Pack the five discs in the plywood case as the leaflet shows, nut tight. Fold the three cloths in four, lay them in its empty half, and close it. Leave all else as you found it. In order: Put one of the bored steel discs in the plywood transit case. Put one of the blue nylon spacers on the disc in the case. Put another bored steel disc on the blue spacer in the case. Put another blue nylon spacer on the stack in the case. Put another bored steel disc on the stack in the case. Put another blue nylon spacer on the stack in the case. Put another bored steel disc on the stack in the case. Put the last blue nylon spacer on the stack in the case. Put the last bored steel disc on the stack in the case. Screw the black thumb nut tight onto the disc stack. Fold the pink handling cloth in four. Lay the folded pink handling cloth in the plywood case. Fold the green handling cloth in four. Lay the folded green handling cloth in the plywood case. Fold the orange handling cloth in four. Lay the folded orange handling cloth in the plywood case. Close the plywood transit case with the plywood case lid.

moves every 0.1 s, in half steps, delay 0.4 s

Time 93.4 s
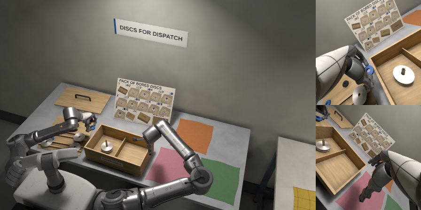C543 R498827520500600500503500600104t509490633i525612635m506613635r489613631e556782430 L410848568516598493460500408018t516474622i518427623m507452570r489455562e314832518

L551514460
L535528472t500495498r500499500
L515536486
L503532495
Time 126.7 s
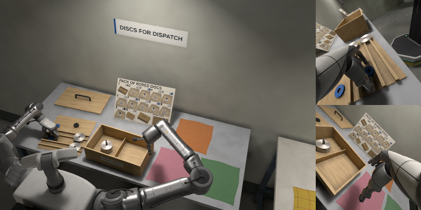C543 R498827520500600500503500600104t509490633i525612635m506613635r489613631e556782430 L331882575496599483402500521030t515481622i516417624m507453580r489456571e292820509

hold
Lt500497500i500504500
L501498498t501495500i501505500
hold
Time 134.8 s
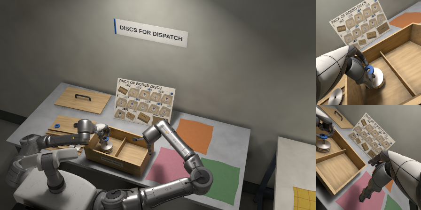C543 R498827520500600500503500600104t509490633i525612635m506613635r489613631e556782430 L429856554517598493460500408018t516473622i518427624m507452570r489455562e326834521

L496498500
hold
hold
hold
L498500499
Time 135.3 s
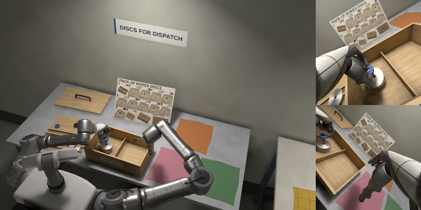C543 R498827520500600500503500600104t509490633i525612635m506613635r489613631e556782430 L429856554517598493460500408018t516473622i518427624m507452570r489455562e326834521

L499502497501500503500
L499504497
L501506498t502495500i500505498
L500508500t502495500
L498508499t502496499
L497508498t502495499
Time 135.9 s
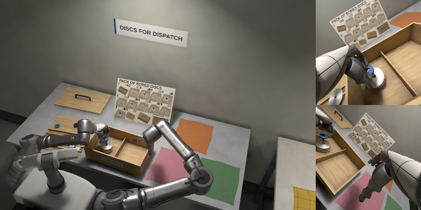C543 R498827520500600500503500600104t509490633i525612635m506613635r489613631e556782430 L429856554516599493460500408018t516473622i518427624m507452570r489455562e326834522

L498510496t502495499
L499510497t502495499
L498510499t500496499i500504500
L498510499t500497499i500503500
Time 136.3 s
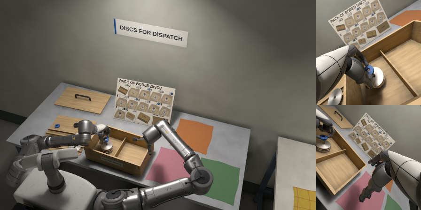C543 R498827520500600500503500600104t509490633i525612635m506613635r489613631e556782430 L429858554515599493460500408018t516473622i518427623m507452570r489455562e326835521

L498506499t500499501i500500502m500501510r500502509
L498502499t500497501i500502501
Li500503501
Lt501496500i501505500
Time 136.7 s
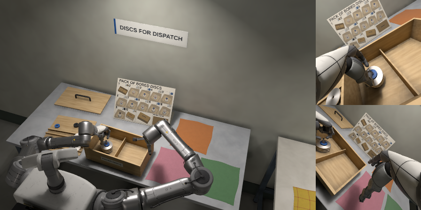C543 R498827520500600500503500600104t509490633i525612635m506613635r489613631e556782430 L429861554515599493460500408009t517468621i518433622m507452570r489455562e326837520

Lt501495500i501505500m500500501
Li501505500
Lt501496500i500505500
Lt500501500i500505500
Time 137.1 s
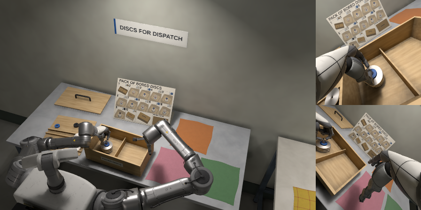C543 R498827520500600500503500600104t509490633i525612635m506613635r489613631e556782430 L429862554515599493460500408004t517465622i519435624m507453579r489457571e326837520

Lt500502500i499495500
Lt499507500i499490499
Lt498509500i498485499
Lt498510500
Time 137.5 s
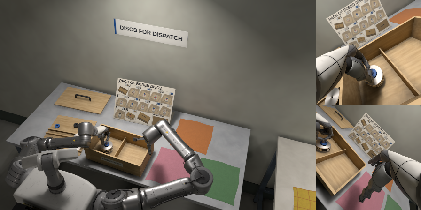C543 R498827520500600500503500600104t509490633i525612635m506613635r489613631e556782430 L429862554515599493460500408000t518461622i519440624m507453580r489457571e326837520

Lt498510500i498491500
Lt498510500i499492500
hold
hold
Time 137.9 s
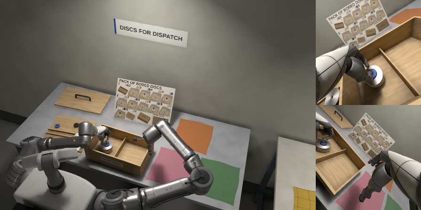C543 R498827520500600500503500600104t509490633i525612635m506613635r489613631e556782430 L429862554515599493460500408012t516469622i518428623m507453580r489457571e326837520

hold
hold
L498488499
L498466499
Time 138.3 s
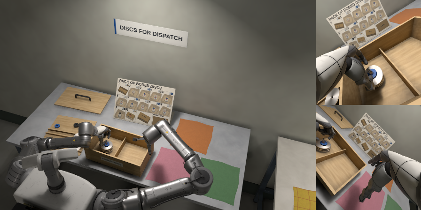C543 R498827520500600500503500600104t509490633i525612635m506613635r489613631e556782430 L429862554515599493460500408027t515479622i517419624m507453580r489457571e326837520

L499448497
L499442497
L498452499
L498472499
hold
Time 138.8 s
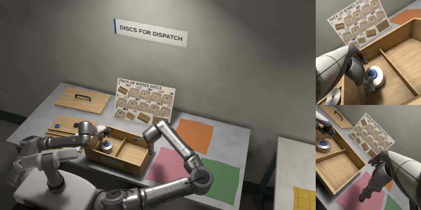C543 R498827520500600500503500600104t509490633i525612635m506613635r489613631e556782430 L429857554516599493460500408028t515480622i516418624m507453580r489457571e326834522

hold
hold
Li500499501
Lt499504504i501494506m500500508
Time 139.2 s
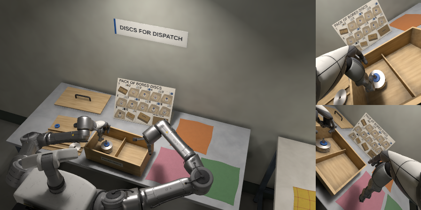C543 R498827520500600500503500600104t509490633i525612635m506613635r489613631e556782430 L429850554515599493460500408028t515480622i516418623m507453580r489457571e327831524

Lt497513511i502483512m499490532
Lt495524511i506475510m499460550
Lt496523505i505481504m500445541
Li506490500m501453520
Lt499507498i504496499m501474503
Li503496499m501486501
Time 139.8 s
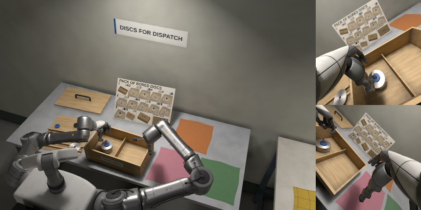C543 R498827520500600500503500600104t509490633i525612635m506613635r489613631e556782430 L429850554515599493460500408058t511494634i519398636m505442615r489457571e327831524

hold
Lt500501500
L493496500t501494501i500503501m500505500
L481496505501500503500t501492501i500506501m500505500
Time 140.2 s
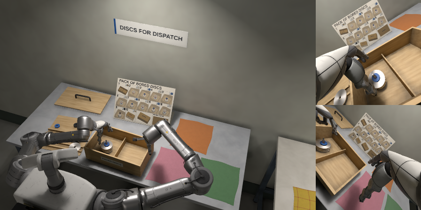C543 R498827520500600500503500600104t509490633i525612635m506613635r489613631e556782430 L429850554515599493460500408103t509509633i525388635m507392635r489457571e327831524

L464494514504500505500i500509501m500504500
L445492524507500508500t501496500i500503500m500505500
L431492532508500509500i500502499
L423492534507500511500t500497501i500499500m500501500e443470490
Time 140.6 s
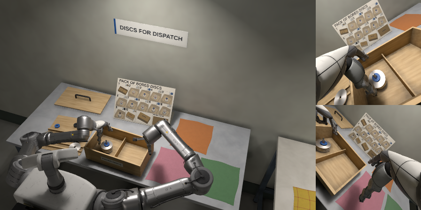C543 R498827520500600500503500600104t509490633i525612635m506613635r489613631e556782430 L427850554515599493460500408097t510504634i526391636m507392635r489457571e326831523

L420496535509500512500t500492501i500503500m500502500r500500498e440468489
L422500536509500512500t500501500i500502500m500501500r500500501
L423510534507504508500t500502499r500500501
L425520535502508504500
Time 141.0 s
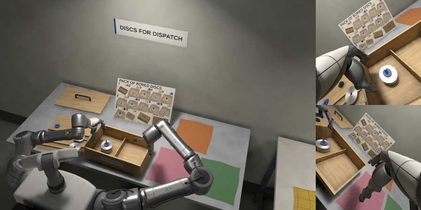C543 R498827520500600500503500600104t509490633i525612635m506613635r489613631e556782430 L414848561508600498460502408088t510500634i526396636m507397635r489457571e316826522

L425530535502510501500
L427536534500512500500t500501500
L431542532500512500500
L437550529500510500500
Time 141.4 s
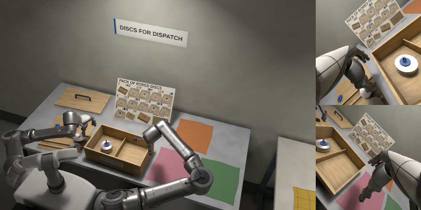C543 R498827520500600500503500600104t509490633i525612635m506613635r489613631e556782430 L397851569502600503457503410086t510500634i525398636m507397635r489457571e302821516

L451558521501508498500
L472566512
L489566503502502501500
L498554499
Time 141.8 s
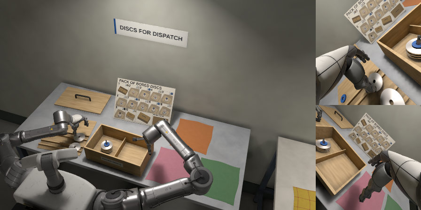C543 R498827520500600500503500600104t509490633i525612635m506613635r489613631e556782430 L383860576502600502449503414087t510501634i525398636m507397635r489457571e291820509

L498532499
L499514497
hold
hold
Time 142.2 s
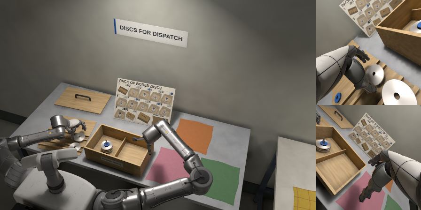C543 R498827520500600500503500600104t509490633i525612635m506613635r489613631e556782430 L379873578502600503447503415087t510501634i525398636m507397635r489457571e290826505

L501498498
hold
L501498498
L502498497
hold
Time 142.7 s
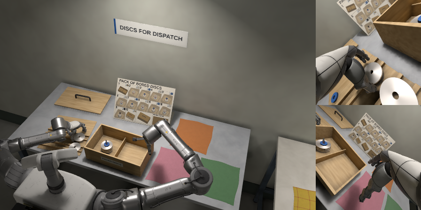C543 R498827520500600500503500600104t509490633i525612635m506613635r489613631e556782430 L379875577502600503447504415087t510501634i525398636m507397635r489457571e291827504

L501498498
hold
hold
hold
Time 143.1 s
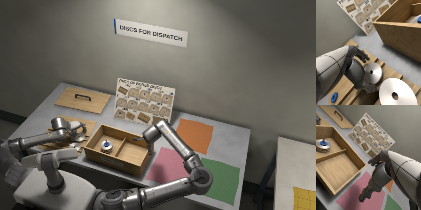C543 R498827520500600500503500600104t509490633i525612635m506613635r489613631e556782430 L379875577502600503447504415087t510501634i525398636m507397635r489457571e291827504

L499502497
L499504497
L498506499
L498508499
L500508500500498500500
L500506500
L502504501
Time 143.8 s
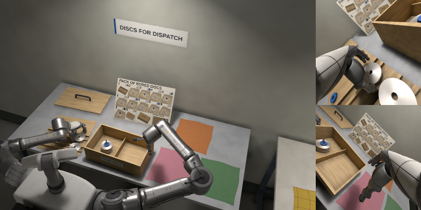C543 R498827520500600500503500600104t509490633i525612635m506613635r489613631e556782430 L379876577502600503447504415087t510501634i525398636m507397635r489457571e291828504

L503502502
L506500506
L505498507
L503498506
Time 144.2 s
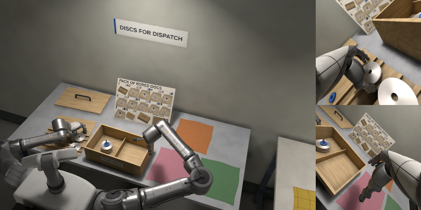C543 R498827520500600500503500600104t509490633i525612635m506613635r489613631e556782430 L379878578502600503448503415087t510501634i525398636m507397635r489457571e292829504

L502498504
L503498502t500498500
hold
hold
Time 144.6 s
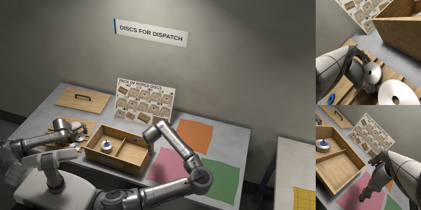C543 R498827520500600500503500600104t509490633i525612635m506613635r489613631e556782430 L380878579502600503448503415088t510502634i525398636m507397635r489457571e293829505

hold
hold
hold
L498498496500494500500i500502500m500503500e502498501
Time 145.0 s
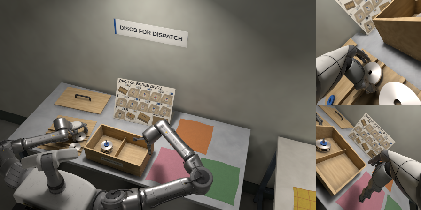C543 R498827520500600500503500600104t509490633i525612635m506613635r489613631e556782430 L381878580502600503448503415087t510501634i525398636m507397635r489457571e293830505

L497496494500488500500i500506500m500507500
L495496493500484500500i500509500m500510500
L497498494501484498500i500510500m500510500
L498498496i500504500m500505500
L499500497500498500500i500504500m500505500
L499500497t500497501i500501500m500501500
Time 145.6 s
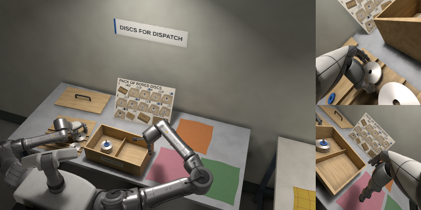C543 R498827520500600500503500600104t509490633i525612635m506613635r489613631e556782430 L380878579502600503453503412081t510500634i525402636m507402635r489457571e294830505

Lt500492501i500503500m500503500r500500498
Lt500487501i500504500m500505499r500500497
Lt500486500i500506500m500506499r500500497
Lt500487500r500500497
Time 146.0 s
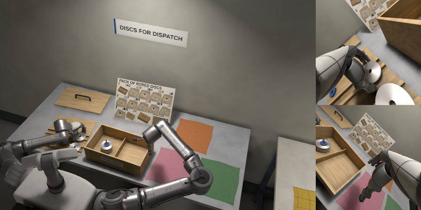C543 R498827520500600500503500600104t509490633i525612635m506613635r489613631e556782430 L380878579502600503458504409074t510500634i525409636m507410636r489457571e294831504

Lt500487499i499507499m500507498r500500497
Lt500487499m500508498r500500497
Lt500487500r500500497
Lt500486500m500506499r500499497
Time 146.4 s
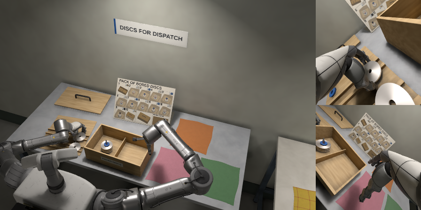C543 R498827520500600500503500600104t509490633i525612635m506613635r489613631e556782430 L380878579502600503458504409068t511495635i526411636m507411635r489457568e294831504

Lt500486500r500499497
Lt500486500r500499497
Lt500486500r500499498
Lt500486500
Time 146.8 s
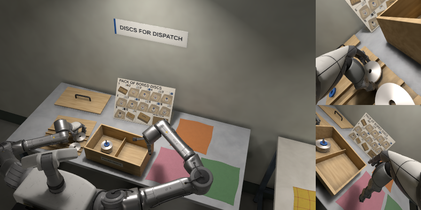C543 R498827520500600500503500600104t509490633i525612635m506613635r489613631e556782430 L380878579502600503458504409067t511495634i526411635m507412635r489456564e294831504

Lt500486500r500498499
L499496497t500486500
Lt500486500
Lt500486500
Lt500486500
Lt500486500
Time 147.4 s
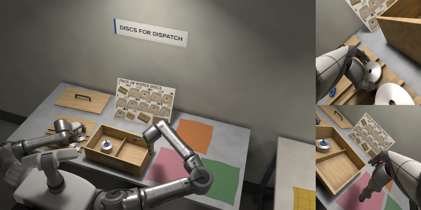C543 R498827520500600500503500600104t509490633i525612635m506613635r489613631e556782430 L380878579502600503458504409067t511495634i526411635m507412635r489453560e294831504

Lt500486500
L499496497t499486500
L499492497t499486500
L499490497t499486500
L499488497t499486500
L501486498t499486500
L501484498t499486500
L501482498t499486500
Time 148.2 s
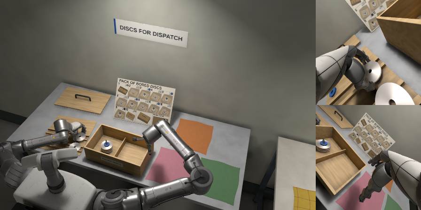C543 R498827520500600500503500600104t509490633i525612635m506613635r489613631e556782430 L380878579502600503458504409067t511495634i526411635m507412635r489453560e293831504

L499480497t499486500
L498474499t499486500
L498470499t499486500
L502460497t499486500
